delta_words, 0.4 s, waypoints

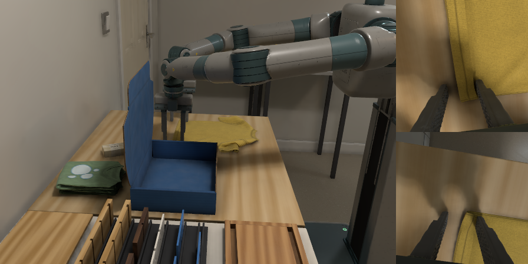R -63 541 1492, 0 100 1, 100 0 -5, 50. L -73 542 1268, 0 100 0, 100 0 -5, 50. Base. Camera 557, 1 37 93, 100 -3 0

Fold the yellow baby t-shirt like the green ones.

R left 59 up 13 away 3 tipaway 1 tipleft 16 close 1 L left 59 up 14 away 3 tipaway 1 tipleft 15 close 1 B500500500
